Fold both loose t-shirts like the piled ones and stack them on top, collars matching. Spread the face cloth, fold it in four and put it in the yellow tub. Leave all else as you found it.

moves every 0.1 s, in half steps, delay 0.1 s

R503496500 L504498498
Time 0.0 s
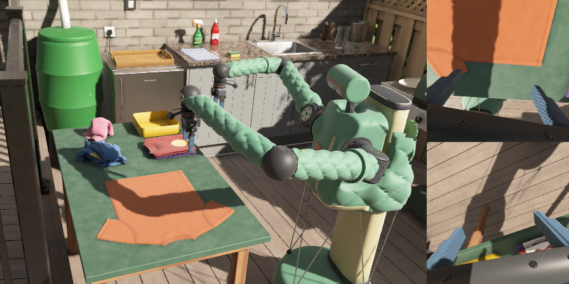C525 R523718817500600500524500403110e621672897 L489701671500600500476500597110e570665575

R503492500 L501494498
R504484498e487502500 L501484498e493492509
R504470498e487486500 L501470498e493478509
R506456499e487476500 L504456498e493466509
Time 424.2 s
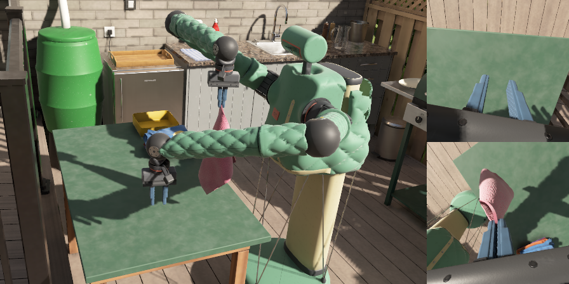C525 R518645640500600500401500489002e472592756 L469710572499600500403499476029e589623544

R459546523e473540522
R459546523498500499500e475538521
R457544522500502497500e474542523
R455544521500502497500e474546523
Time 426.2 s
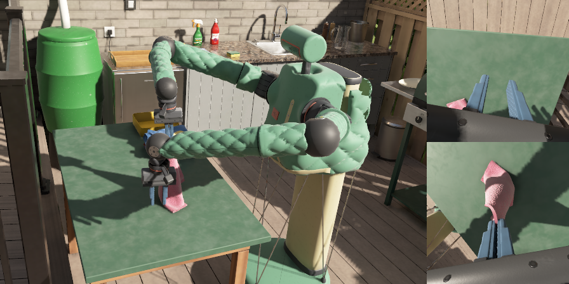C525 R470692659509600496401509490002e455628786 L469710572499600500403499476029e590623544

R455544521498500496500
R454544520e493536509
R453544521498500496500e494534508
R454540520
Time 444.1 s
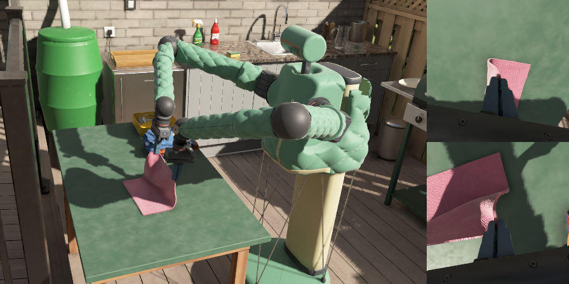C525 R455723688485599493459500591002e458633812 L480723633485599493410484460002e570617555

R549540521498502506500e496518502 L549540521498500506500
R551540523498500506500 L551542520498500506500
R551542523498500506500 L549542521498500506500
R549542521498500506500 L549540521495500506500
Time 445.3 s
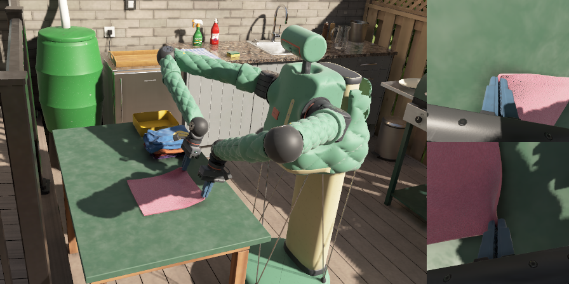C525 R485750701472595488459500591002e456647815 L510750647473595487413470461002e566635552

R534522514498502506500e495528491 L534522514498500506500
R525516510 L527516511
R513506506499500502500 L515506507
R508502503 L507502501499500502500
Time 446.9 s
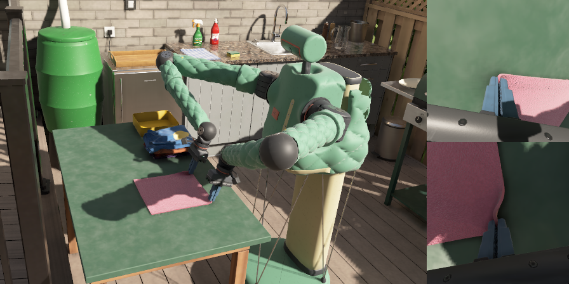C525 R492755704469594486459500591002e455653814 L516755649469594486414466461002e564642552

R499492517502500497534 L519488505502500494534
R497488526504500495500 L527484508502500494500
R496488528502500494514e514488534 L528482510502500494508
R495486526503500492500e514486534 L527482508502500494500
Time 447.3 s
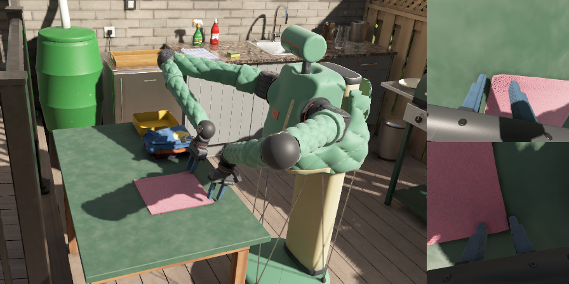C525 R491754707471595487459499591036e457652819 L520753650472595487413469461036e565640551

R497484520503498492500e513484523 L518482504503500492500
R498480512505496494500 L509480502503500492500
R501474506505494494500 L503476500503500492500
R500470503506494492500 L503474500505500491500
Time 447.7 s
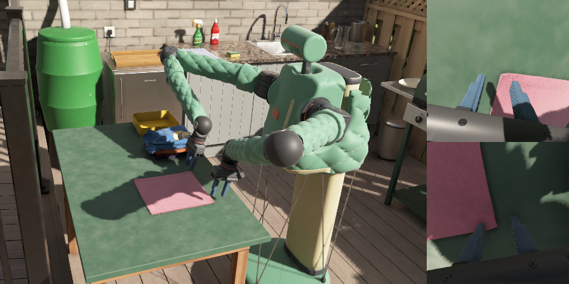C525 R490751712476597489458500591040e460649825 L523749651477597489412474460040e567638551

R500468503506494492500 L503472500505500491500
R502466501505494494500 L502472501503500492500e511478496
R502468501504494495500 L502474501e506480502
R502474501502496497500 L503478500502500497500e508486499
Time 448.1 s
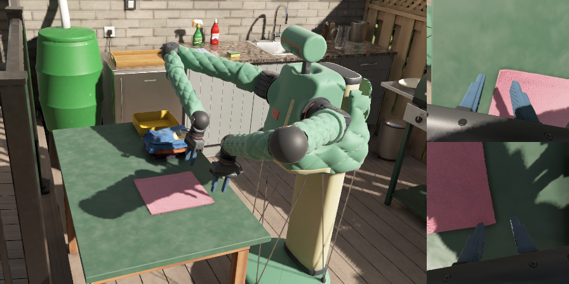C525 R490745712481598492454498589040e461644827 L523744651482598492410481460040e570633550

R502482501502498497500 L501486498
R503490500501498498500 L501492498
hold
hold
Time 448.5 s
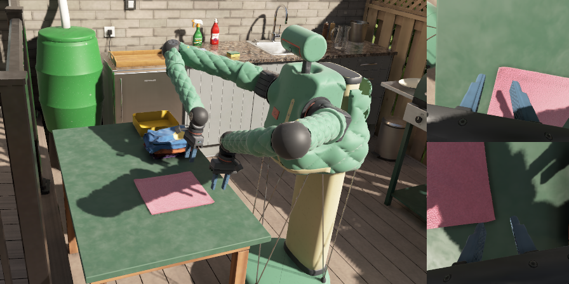C525 R489741713484598493452498587040e462641827 L523741651484598493410482460040e571631550

hold
R491488495500492500500 L487488494500500497500
R479478488503482500500 L470480486501500496497
R465470483505472497500e502472491 L454470481501500496500
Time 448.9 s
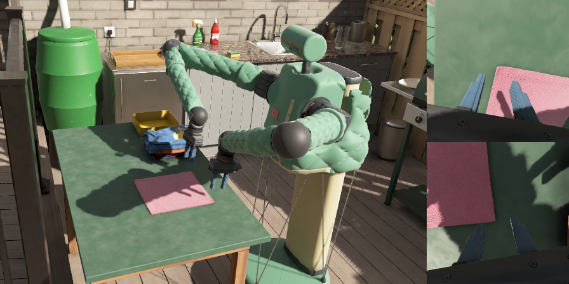C525 R488740712484598493448498585040e462641828 L521740651485599493410484460040e571630550

R459466478507464495497 L445468477502500497500
R455466477505462497500 L442466477504500495500e503482505
R455468477507464498500 L442470477502500494500
R453472476507462498500 L439472477502500494500
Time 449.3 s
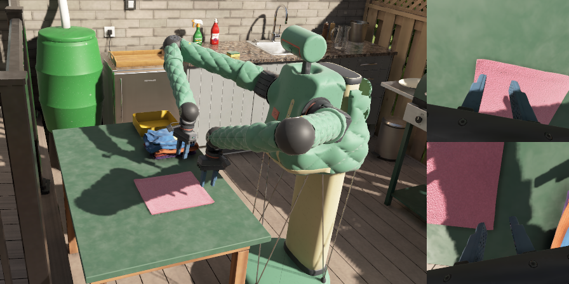C525 R479734707489599494428496570037e463636827 L510734646489599495409488459037e573627550

R453478476508462496497 L442480477502500494497
R451484474507462495500e490494471 L443484475502500494500
R451488474505464497500e489494469 L445488477501500496500
R453494476504464498500e488500467 L445494477502500497500
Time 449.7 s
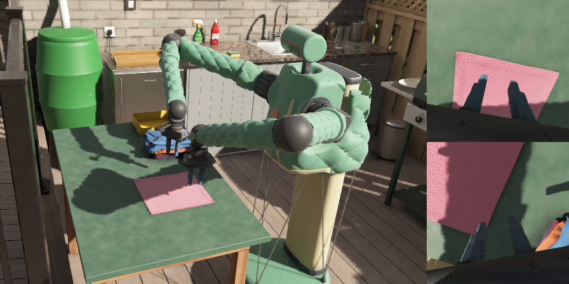C525 R469730702493600496412496548034e462633823 L497731641493600497409493459034e572626551

R453498476504462498500e486506466 L446498478502500497500
R451500474502460497500e486510463 L446500478
R448502472502460497497 L445504477500500497500
R448504472501462498500 L446506478501500496497e469514514
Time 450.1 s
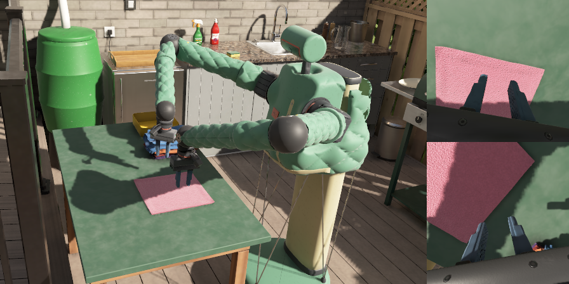C525 R458731697496600498402497522034e460632818 L485731636496600498409495459034e569627552

R448506472501462498500 L448506479
R450508473502462497500 L448506479501500498500
R451510472504462498500 L448510479501500498500
R450512470503462500500 L448514479502500497500
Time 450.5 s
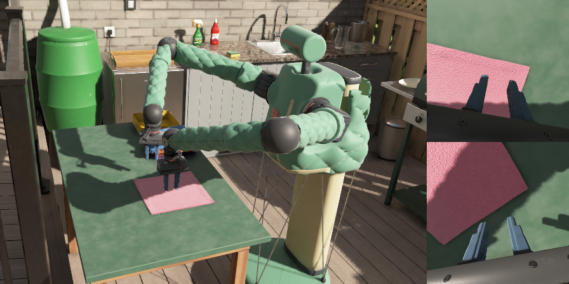C525 R447733691499600499400499495031e458635811 L474733631499600499409498459031e564629555

R450518470501462498500 L448518479
R451528472501464498497e483528451 L449530480e458532521
R457538476500470500500 L455538482500500500497
R469538481500476503500 L466538486
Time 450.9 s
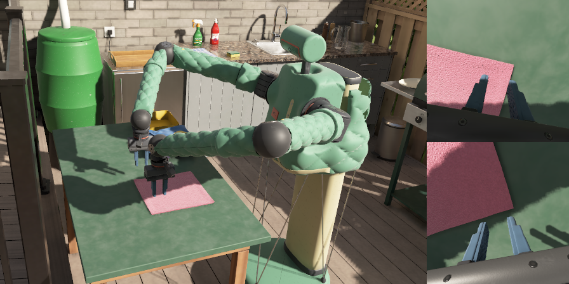C525 R437738684501600500405501469031e455639804 L463738627500600500409500459031e558634557

R477532487499482502500 L476532491
R491518493 L488516496
L498504499
hold
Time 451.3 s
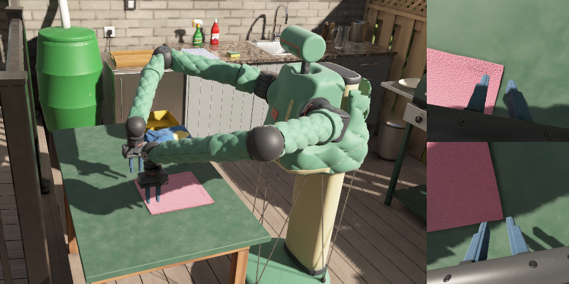C525 R432744682500600500409500459028e453643799 L458744625501600500409501459028e554638559

R503496500
hold
hold
hold
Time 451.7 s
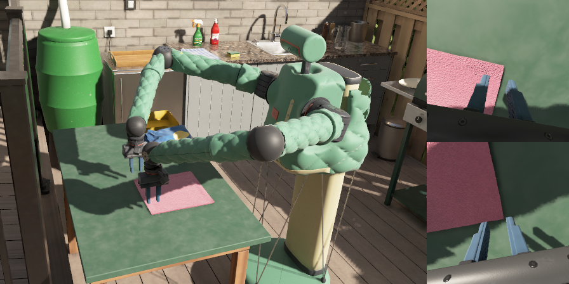C525 R432744682500600499409500459028e453643799 L458744625500600500409500459028e554638559

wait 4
R502496501 L503496500
hold
R503496500
hold
R503496500 L502496501
R503500500 L502500501
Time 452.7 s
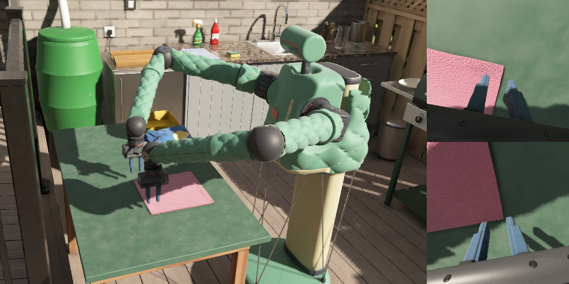C525 R432744682500600499409500459028e453643799 L458744625500600500409500459028e554638559

R506520499 L503518505
R507542498502500501500 L505540507
R508556496 L504554508
R505550494e490530467 L502550507e473536515
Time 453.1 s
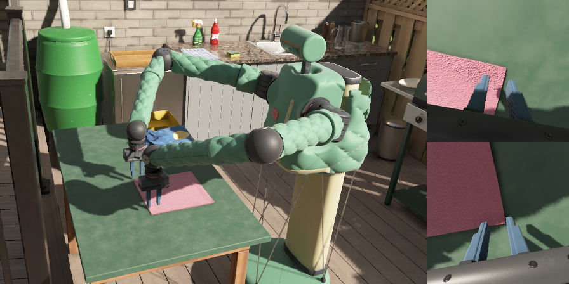C525 R433750682500600500409500459028e453645798 L459750626500600500409500459028e553641559

R505530497500498500500 L505532504e480522512
R504508498 Le485514509
R504496501500500500500
hold
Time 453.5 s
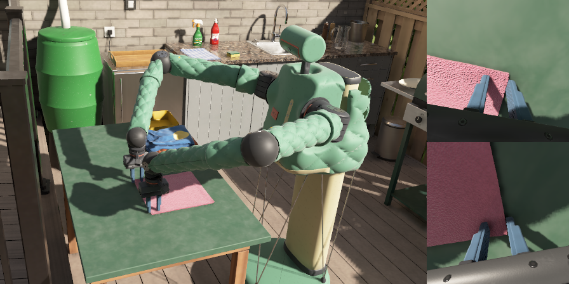C525 R434756681500600500409500458028e452648795 L459756627500600500409500459028e551643560

hold
R500502500 L500502500
L502504501
R503504500 L502504501
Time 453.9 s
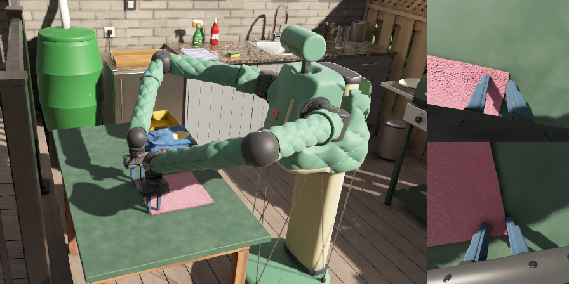C525 R434756681500600500409500459028e452648795 L459756627500600500409500459028e551644560

R503502500 L503502500
R504504501 L503504500
R503504500500500500495 L503506500500500500494
R504502501 L504504501
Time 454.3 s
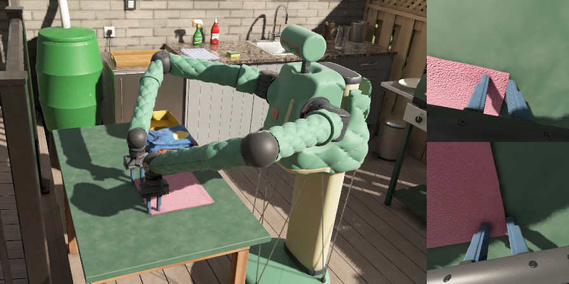C525 R434757681500600500409500459027e452648795 L459757627500600500409500459028e551644560

R506502502500500500494 L506504502500500500490
R508504503 L509504502
R508504503500500500494 L509504502500500500492
R508504503 L510504503
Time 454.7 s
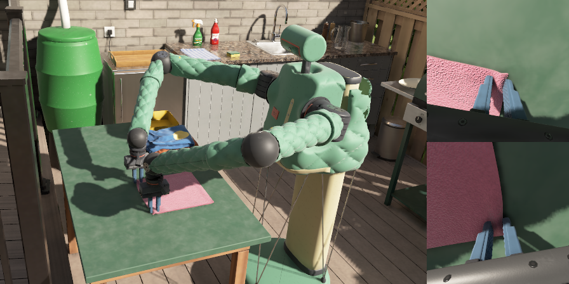C525 R435757681500600500409500459011e452649795 L459757627500600500409500459011e551644560

R508502503500500500497 L509504502500500500497
R509502505 L510504503
R508504503500500500495 L510504503500500500495
R508502503 L510504503
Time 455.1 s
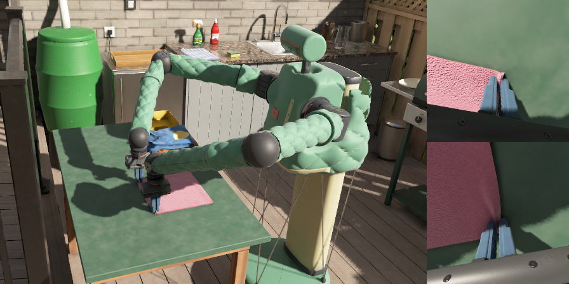C525 R436757682500600500409500459004e452649796 L460757627500600500409500459004e551644560

R509502505 L510504503
hold
hold
R503504502
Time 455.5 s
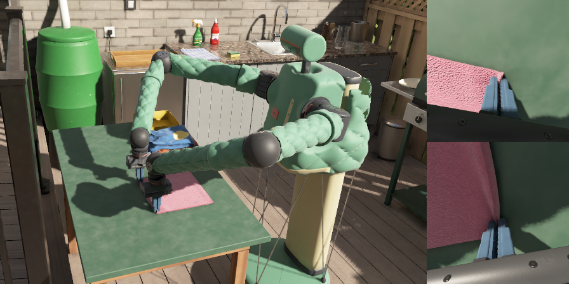C525 R436757682500600500409500459004e452648797 L461757628500600500409500459004e552644559

hold
R503502502
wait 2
R503488502500500503500 L506488502499500502500
R508472503499500504500 L508472503498500503500
R512454504498500509500 L512454504497498508500
R517444508497500510500 L518444506495498509500
R523442510497500510500 L524442509495500509500
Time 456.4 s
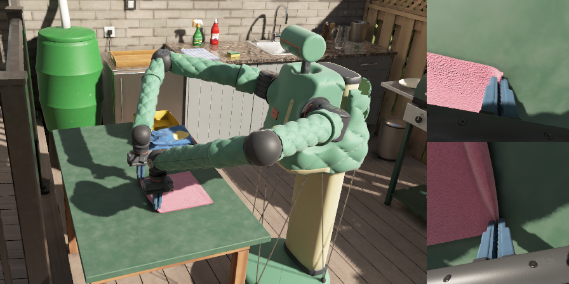C525 R437752683497600499409497459004e453646799 L462752628497600499409497459004e554641559

R527446511495500509500 L527446511495500509500
R533450513495500509500 L533450513495500509500
R537454514497500510500e509476517 L536456516495500509500e515472497
R543460516497500510500e509476515 L542460518495500509500e518472496
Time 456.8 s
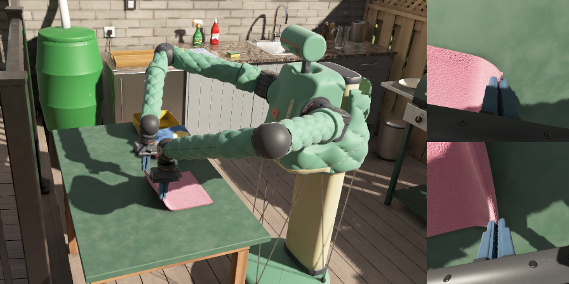C525 R442741685490599496409489459004e455640805 L467741631490599495409489459004e559634556

R545464518497500510500 L546464519495500509500e517478495
R544472519497500508500 L545470518495500509500e515486494
R543476516497500508500 L542476518497500508500e511490496
R534484514498500506500 L534484514498500506500e507496498
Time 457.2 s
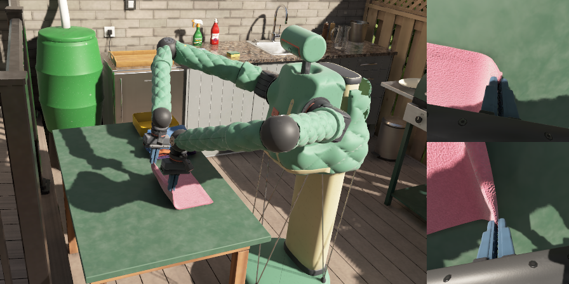C525 R451734689483598493410482459004e457634810 L476734634484598492410482460004e564627555

R525488510499500504500 L525488510499500504500e503496500
R515494507 L513494506e497504500
R507498501499500502500 L506498502
R503498500
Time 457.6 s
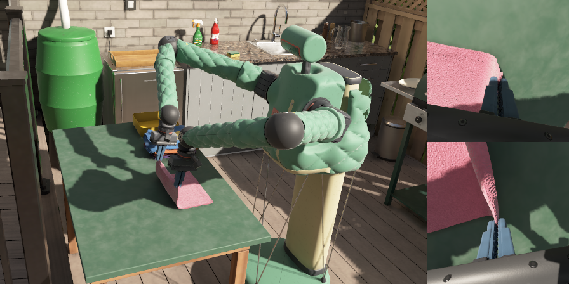C525 R456732691481598492411479460004e458633813 L481732637481598491411479460004e566625555

L503498500499500502500
hold
hold
hold
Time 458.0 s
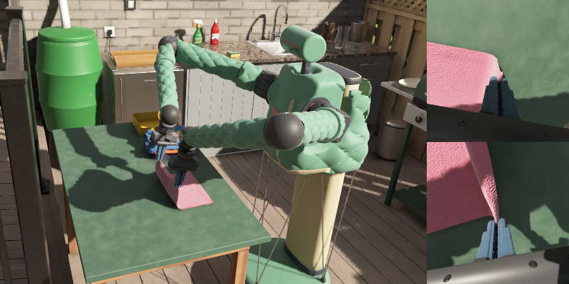C525 R456732691480598492411479460004e459633813 L481732637481598491411479460004e566625554

R513494506499500504500 L512494504499500504500
R525490510498500506500 L525490510498500506500
R539488515497500508500 L540488517497500508500
R548490520497500508500 L548490520497500508500
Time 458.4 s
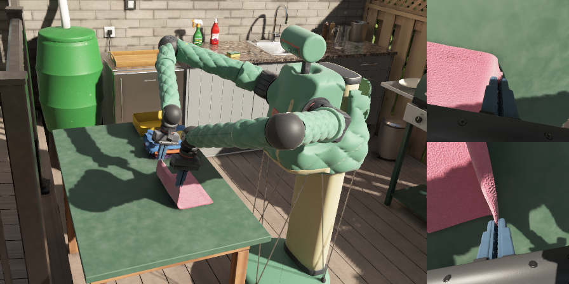C525 R458732692478597491411477460004e459633814 L483732638479597490411477460004e567625554

R551494523497500508500e504502511 L551494520497500510500e505498497
R549498521497500508500e501502508 L549498518497500510500e504498498
R549504518497500508500e499508504 L551504520497500508500
R549510518495500509500e498510506 L551510520497500508500
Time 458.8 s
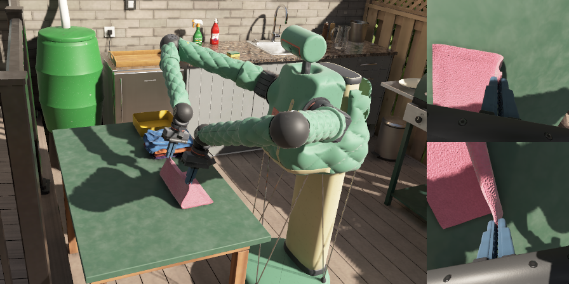C525 R468731696473596488413471461004e460632818 L493730642473595488413470461004e570623553

R548514520495500509500 L548514520495500509500
R546516519497500508500 L546518519495500509500
R545522518498500509500 L545522518495500509500
R542526518497500510500 L542526518497500510500
